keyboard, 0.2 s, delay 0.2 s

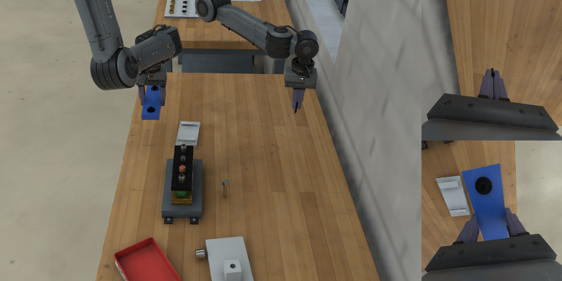R -173 846 1288, -1 100 0, -100 -1 -1, 56. L 295 821 1248, 0 100 0, -99 0 10, 5. Base. Camera 963, 1 62 79, 100 -2 0

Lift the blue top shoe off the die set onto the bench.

R> a4 f14 w10 x10 L> x5
